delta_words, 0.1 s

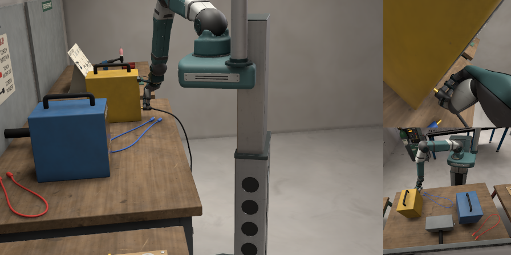R -239 596 2093, -16 98 -10, -24 6 97, 15, tips 13 33 123, 23 63 125, 4 63 126. Base. Camera 1507, -1 32 95, 100 3 0

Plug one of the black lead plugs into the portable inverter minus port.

R left 3 near 2 tipaway 0 close 15t505532485i497479491m500489496 B500500500
